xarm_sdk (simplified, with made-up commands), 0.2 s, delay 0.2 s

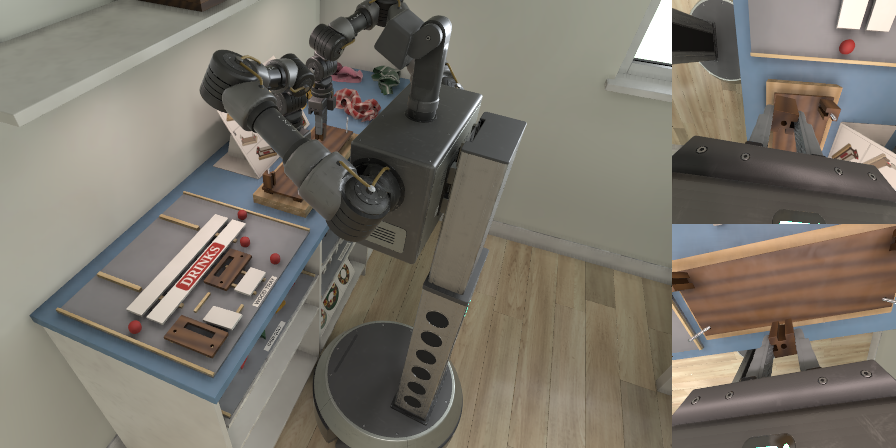R 451 -268 193, 0 0 -100, 17 -99 0, 29. L 422 -46 189, -1 0 -100, 100 -5 -1, 29. Base. Camera -195 870 948, 34 -66 -67, -88 -48 3
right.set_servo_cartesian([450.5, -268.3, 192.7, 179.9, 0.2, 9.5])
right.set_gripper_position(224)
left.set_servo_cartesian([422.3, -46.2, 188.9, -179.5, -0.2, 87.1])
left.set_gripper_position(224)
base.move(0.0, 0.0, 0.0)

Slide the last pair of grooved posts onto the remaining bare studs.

right.set_servo_cartesian([457.8, -372.4, 194.8, 179.9, -0.1, 7.9])
right.set_gripper_position(0)
left.set_servo_cartesian([423.7, -80.0, 180.3, -179.7, -0.1, 95.7])
left.set_gripper_position(0)
